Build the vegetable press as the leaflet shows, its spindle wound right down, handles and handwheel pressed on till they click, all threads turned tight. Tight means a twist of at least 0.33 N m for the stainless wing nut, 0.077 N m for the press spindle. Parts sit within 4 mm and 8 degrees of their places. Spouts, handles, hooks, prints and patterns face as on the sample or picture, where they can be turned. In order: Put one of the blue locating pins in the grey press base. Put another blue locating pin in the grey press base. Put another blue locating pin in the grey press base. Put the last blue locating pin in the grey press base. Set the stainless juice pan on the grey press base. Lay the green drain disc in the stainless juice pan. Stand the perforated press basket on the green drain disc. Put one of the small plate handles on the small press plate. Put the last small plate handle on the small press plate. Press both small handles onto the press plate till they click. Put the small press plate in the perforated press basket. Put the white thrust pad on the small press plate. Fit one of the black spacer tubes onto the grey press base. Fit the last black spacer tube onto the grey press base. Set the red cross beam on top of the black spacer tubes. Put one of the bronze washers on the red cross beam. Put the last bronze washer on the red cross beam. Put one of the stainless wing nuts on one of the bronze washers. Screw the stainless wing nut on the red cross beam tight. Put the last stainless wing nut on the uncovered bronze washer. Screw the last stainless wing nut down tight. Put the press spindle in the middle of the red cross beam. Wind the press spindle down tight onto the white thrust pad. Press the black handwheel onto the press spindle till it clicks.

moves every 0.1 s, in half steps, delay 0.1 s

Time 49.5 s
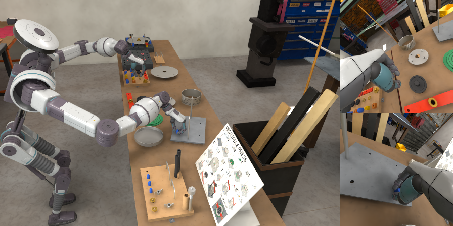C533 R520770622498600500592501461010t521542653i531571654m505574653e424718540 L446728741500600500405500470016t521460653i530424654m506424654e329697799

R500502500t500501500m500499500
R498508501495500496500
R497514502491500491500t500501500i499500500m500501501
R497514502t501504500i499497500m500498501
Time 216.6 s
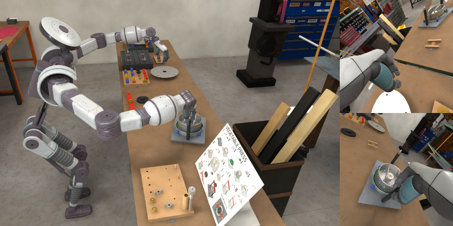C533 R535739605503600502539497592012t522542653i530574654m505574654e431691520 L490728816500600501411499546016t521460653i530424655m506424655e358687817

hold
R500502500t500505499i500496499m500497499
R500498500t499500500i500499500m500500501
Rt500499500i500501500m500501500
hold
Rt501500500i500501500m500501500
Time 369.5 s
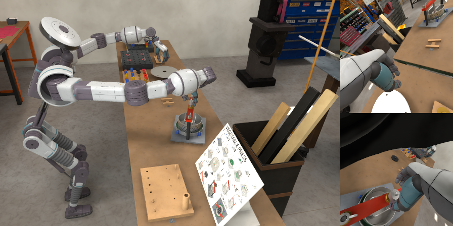C533 R538725639500600500440500580065t517516653i530601654m506601654e461674570 L490728817499600501411499545016t521460653i530424655m506424655e358687817

R495498493t497502500
Rt501502500
Rt504501500
Rt506499500
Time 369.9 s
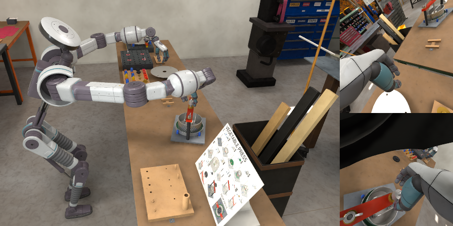C533 R537725637500600500440500580062t509519652i530601654m506601654e460674568 L490728816500600501411499546016t521460653i530424655m506424655e358687817

Rt508498501
Rt509498501
R496496501t507497501
R482488506
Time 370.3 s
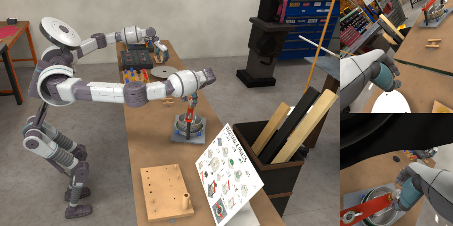C533 R537725637500600500440500580064t517517653i530601654m506601654e460674568 L490728817500600501411499546016t521460653i530424655m506424655e358687817

R468482513
R464486518
R470494526
R485498535t499506500
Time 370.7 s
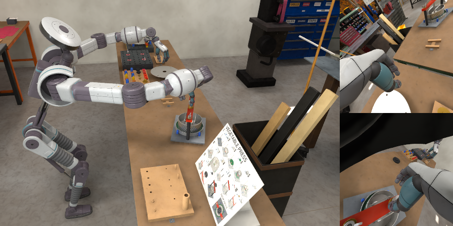C533 R532723639500600500440500580071t523510653i530601654m506601654e458674563 L490728816500600501411499546016t521460653i530424655m506424655e359687817

R504498541e512492531
R523500540t494507499
R539502531t489507499
R546504516t481505499
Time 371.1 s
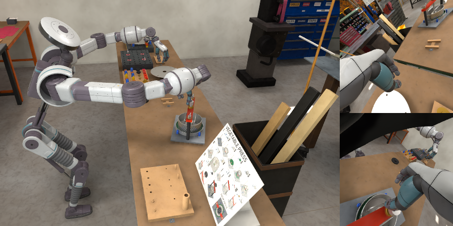C533 R531723644500600500441500581068t537513653i530601654m506601654e459673566 L490727816500600501411500546016t521460653i530424655m506424655e359687817

R549504497t476496500
R538512473t474486501
R522518455t478479501
R495516452t490479500
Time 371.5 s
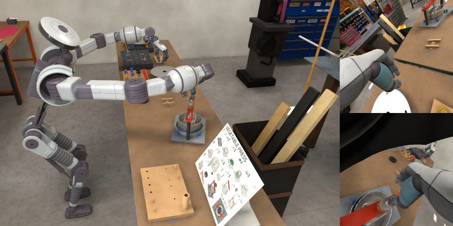C533 R537722647501600500441500581051t518530651i530601654m506601654e461674574 L489728818500600500411500545016t521460653i530424655m506424655e358687817

R472506464t497485500e483498451
R460498485t508497501e480492451
R460498506t512503501
R473502524t512507501
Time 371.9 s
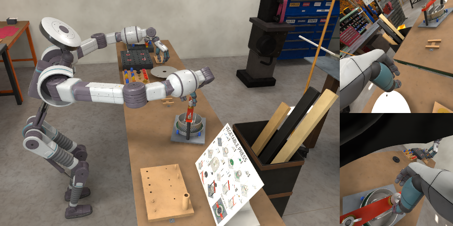C533 R534724638500600500440500580073t509508652i530601654m506601654e459674564 L490728816500600501411499546016t521460653i530424655m506424655e359687817

R488506535t508510501
R506504540t502512500
R521506539t496511500
R535508529t492510500
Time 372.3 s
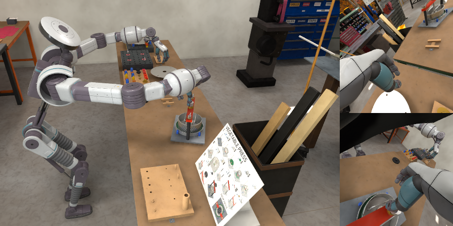C533 R530724643500600500440501580071t532510653i530601654m506601654e458674564 L490728816500600501411499546016t521460653i530424655m506424655e359687817

R544508520t488506500
R539508509t484496501
Rt482486501
Rt481483500
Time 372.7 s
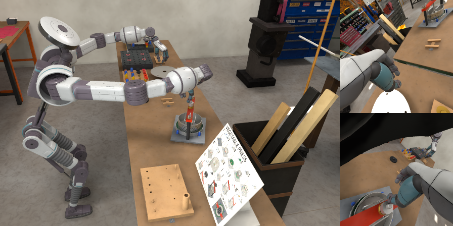C533 R535724649500600500441500581049t531532652i530601654m506601654e461675573 L489728817500600500411500545016t521460653i530424655m506424655e358687817

R505506489t487483500
Rt492487500e502496503
Rt498490500
Rt503494500
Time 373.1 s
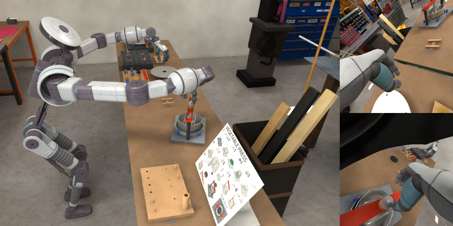C533 R537725647500600500440500580067t511514652i530601654m506601654e462675574 L490728816500600501411499546016t521460653i530424655m506424655e359687817

Rt505497500
R502500496t508503501
R508500487t508505501
R511498480t508506501
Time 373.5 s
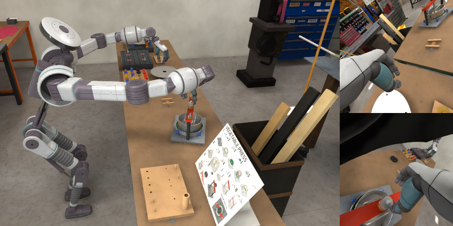C533 R537725647500600500439500580072t514509652i530601654m506601654e462674574 L490728817500600500411499546016t521460653i530424655m506424655e358687817

R506500474t509505500
R499500471t508504500
R495500479t509503500
hold
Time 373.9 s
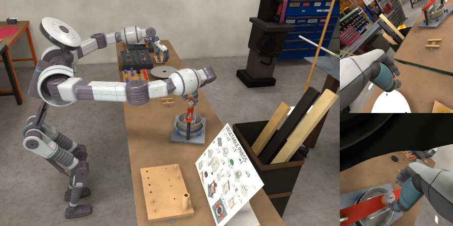C533 R539725643500600500439500579068t518513653i530601654m506601654e461675573 L490728817500600500411499546016t521460653i530424655m506424655e358687817

R494498499t507505500
hold
Rt503507500
Rt502508500
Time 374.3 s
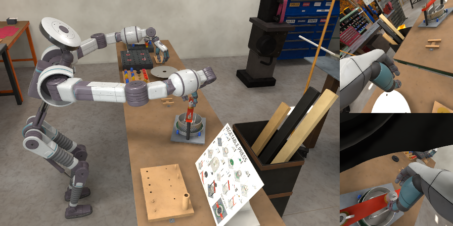C533 R538726641500600500439500580070t524511653i530601654m506601654e461675571 L490728816500600501411499546016t521460653i530424655m506424655e359687817

R499498498t499504500i500498500m500498500
R501498487t498502500i500494500m500495500
R501498474t497501500i500491500m500491500e497496490
R504498468i500495500m500495500e496494488
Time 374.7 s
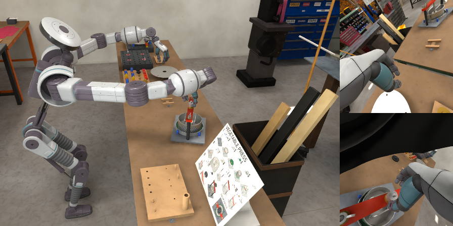C533 R539725640500600500439500580066t523513653i530599654m506599654e461675571 L490728816500600501411499546016t521460653i530424655m506424655e358687817

R505498469i500496500m500495500
R503502480t500502500i500500501m499500500
Rt500509500i500496500m500498500
Rt500503500i500499500
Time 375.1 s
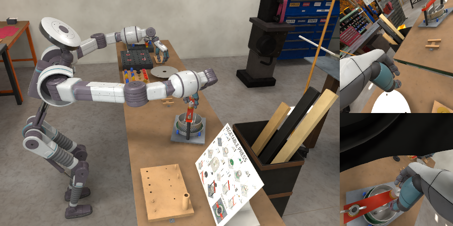C533 R539725634500600500440500580060t521513653i530593654m506593654e460675569 L490728816500600501411499546016t521460653i530424655m506424655e358687817

Rt500504500i500496500m500495500
Rt500504500i500495500
Rt500505500m500495500
R500500500t500505500i500495500m500495500
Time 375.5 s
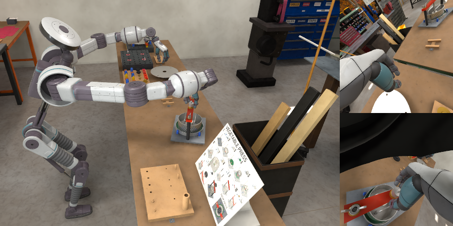C533 R539725635500600500440500580050t522519653i530589655m506589654e460675569 L490728817500600501411499546016t521460653i530424655m506424655e358687817

Rt500505500i500495500m500495500
Rt500505500i500495500m500495500
Rt500505500i500495500m500495500
Rt500505500i500495500m500495500
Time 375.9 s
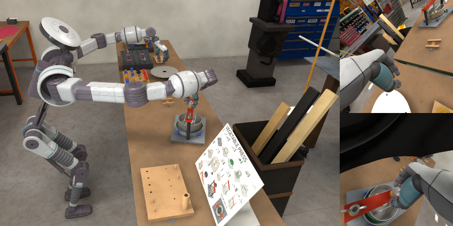C533 R539725634500600500440500580038t522525653i530583655m506583654e460675569 L490728816500600501411499546016t521460653i530424655m506424655e358687817

Rt500505500i500495500m500495500
Rt500505500i500497500m500501500
Rt500505500i500500499m500501500
Rt499505500i500501500
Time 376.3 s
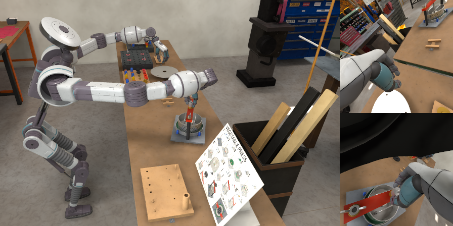C533 R539725635500600500440500580029t522531653i530579655m506580655e460675569 L490728817500600501411499546016t521460653i530424655m506424655e358687817

Rt499505500
Rt500506499i500493499m500497499
Rt501513497i499487497m500494498
Rt502519494i499484495m500492497
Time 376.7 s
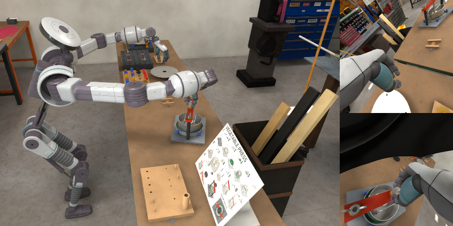C533 R539725634500600500440500580025t521534654i530579655m506581655e460675569 L490728816500600501411499546016t521460653i530424655m506424655e358687817

R500500500500508500500
R500500500500536500500t502517495i500487496m501493498
R500500500500564500500t501516496e467492418
R500500500502578499500t501518495
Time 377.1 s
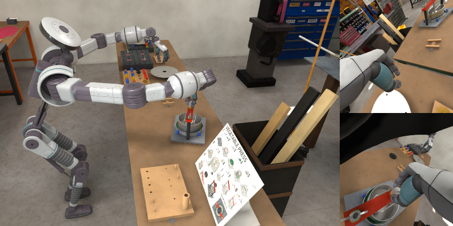C533 R539725635500600499454500589023t522535653i530577655m506579654e459675565 L490728817500600500411499546016t521460653i530424655m506424655e358687817

R500500500502580499500t501520495i499486496m500492498
R500500500502580499500t502522493i499484495m500491497e451482414
R500500500502574499500t503523493
R499500498502546499500
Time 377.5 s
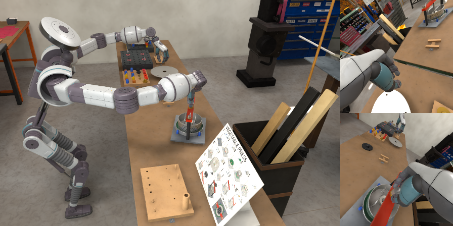C533 R539725636499600499509501600023t521535653i530576655m506579655e451672547 L490728817500600500411499546016t521460653i530424655m506424655e358687817

hold
R500500497502504499500
hold
hold
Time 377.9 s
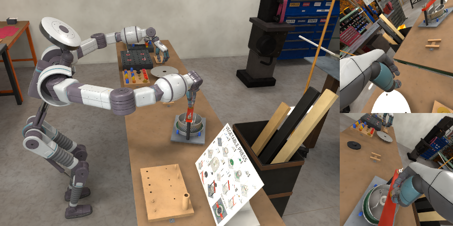C533 R539725636500600501522499598023t519535653i531576655m505580655e447671542 L490728817500600500411499546016t521460653i530424655m506424655e358687817

R500500497500524500500t506523493
R500500500498546501500e478474476
R500500500499558498500
R499500498499556498500
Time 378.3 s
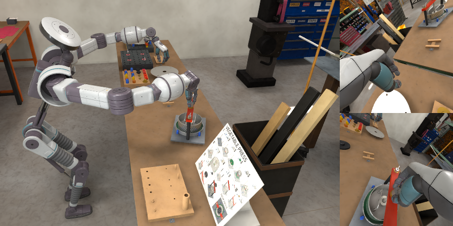C533 R539726636499600500542500591023t518535653i531576655m506580655e445668539 L490728816500600500411499546016t521460653i530424655m506424655e358687817

R499500498500536500500t511524493m500489496e484472487
hold
R502498496499504498500t516524493
hold
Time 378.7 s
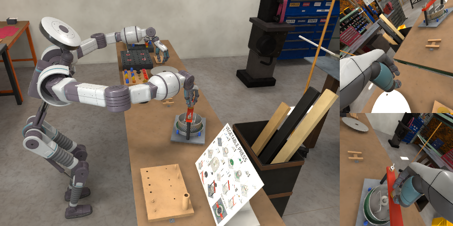C533 R538726636500600501559499581022t513536652i531574654m505581655e442664537 L490728817500600500411499546016t521460653i530424655m506424655e358687817

Rt517524493
R502500496498500501500t513518496i498490497m501491497
R502500496498486501500t505506499i499497499m500497499
R501500494498470501500t499500500i500501500m500501500
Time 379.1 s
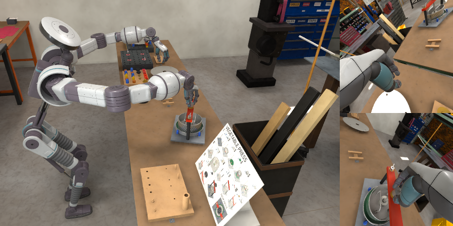C533 R538726636500600501557499582022t514535652i531575655m506581655e442664537 L490728817500600501411499546016t521460653i530424655m506424655e358687817

R501500494500462500500t499500500
R504500495500462500500t499499500m500501500
R502500496500474500500i500499500
Rt499497499i500501499m500503499
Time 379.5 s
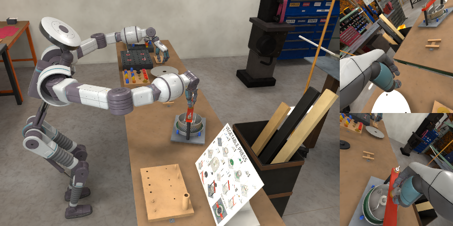C533 R539725636500600501534499594027t515534653i531578655m505583655e445668539 L490728816500600501411499546016t521460653i530424655m506424655e358687817

Rt501493499i500507499m500506499
Rt504490500i499513499m500508500
Rt506492501i498515499m501508500
Rt505496501i499508500m501504500
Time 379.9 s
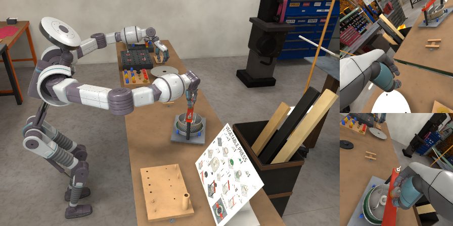C533 R539725635500600501533499595042t517526652i531587654m505589655e445669539 L490728816500600501411499546016t521460653i530424655m506424655e358687817

R501502502
R502502503i500499501
Rt501501500
hold
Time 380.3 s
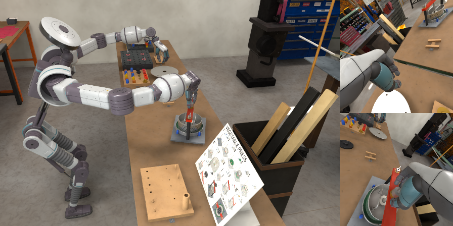C533 R539726636500600501532499595049t520524653i530593655m506592654e446669540 L490728817500600501411499546016t521460653i530424655m506424655e358687817

hold
R500482500
R500462500e498476504
R500444500
R498438501t500501500i500497500m500498500
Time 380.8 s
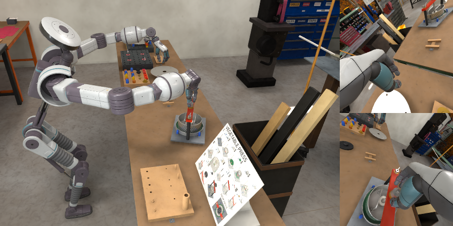C533 R539722636500600501532499595048t521524653i530592655m506592654e446667540 L490728816500600501411499546016t521460653i530424655m506424655e358687817

R495448506498498501500i500499500m500499500
R488468514498496501500t501506499i500495499m500498499
R472494532500492500500t500501500i500498500m500499500
R457510553500490500500t500501500i500498500e498494501
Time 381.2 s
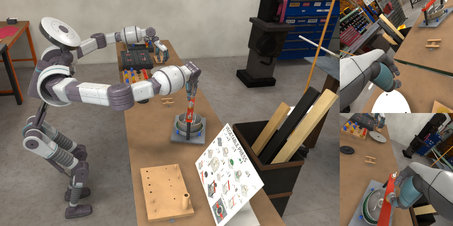C533 R537712637500600500531500595044t521526653i530590655m506591654e445664541 L490728816500600501411499546016t521460653i530424655m506424655e358687817

R441524569500486500500t501508499i500494499m500497500e502494506
R433530579500484500500t500500501i500499500m500499500
R432538580500484500500t500502500i500498500m500499500
R432536580500484500500t499496501i500503501e510504515
